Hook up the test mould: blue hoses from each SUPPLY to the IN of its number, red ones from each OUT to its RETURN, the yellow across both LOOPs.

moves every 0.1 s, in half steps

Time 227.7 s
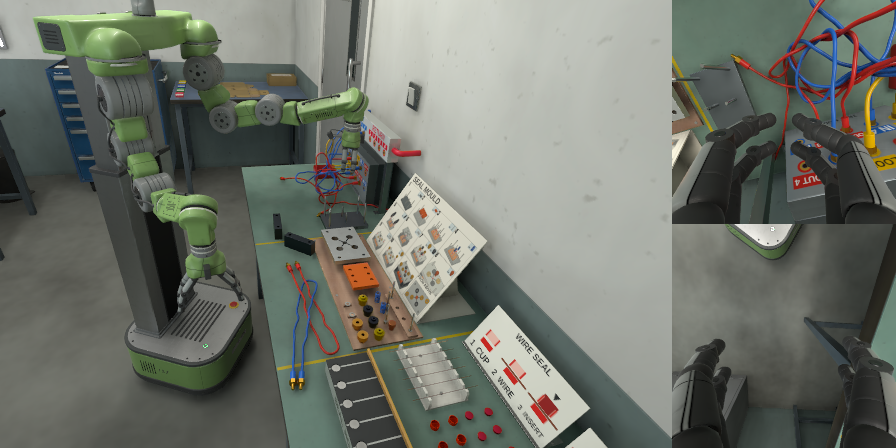C531 R434680437500600500593500536126t518426647i518574647m482574647r482426647e384635493 L525653594498600501504500600015t519515646i518484647m482484647r482516647e450601601

L514576503498502498500t500495498i500508497m500509497r500491497
L514580503498504498500t500499500i500501500m500501500r500499500
L512582505500504498500t500495499i500506498m500507498r500494498
L510580507500504498500t500493497i500510496m500510496r500490496
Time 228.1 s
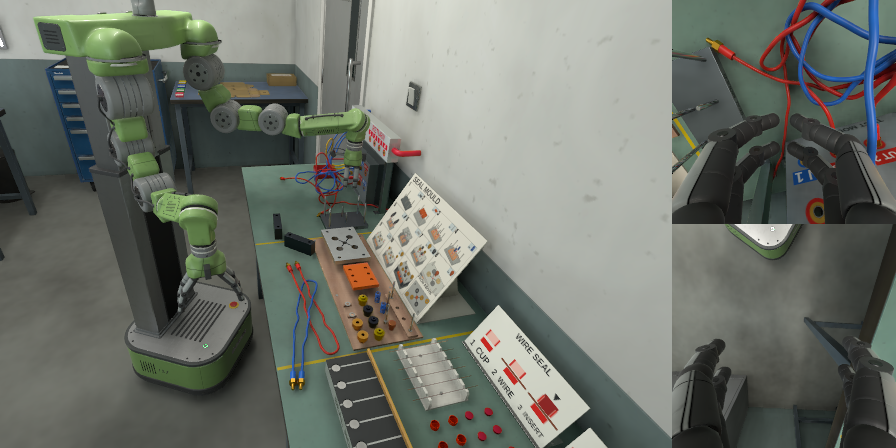C531 R435680437500600500593500536126t518426647i518574647m482574647r482426647e384635493 L528671595498600500506500600009t519513646i518488645m482489645r482511645e452610601

L510576507500506498500t500501501i500499501m500498501r500502501
L508568506500506498500i500496502r500505502
L506548504500504498500
L502530502m500496501
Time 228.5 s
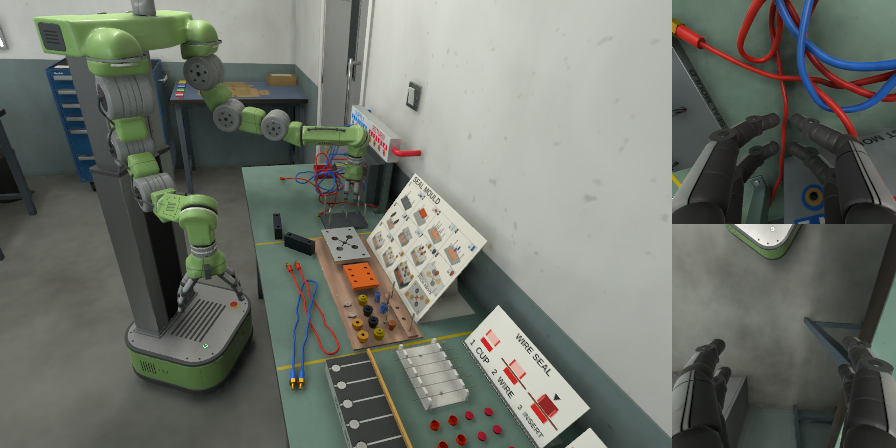C531 R435680437500600500593500536126t518426647i518574647m482574647r482426647e384635493 L530684596498600500510500600011t519514647i518487646m482487646r482514646e454615601

L500512502500502498500
hold
hold
L498510500
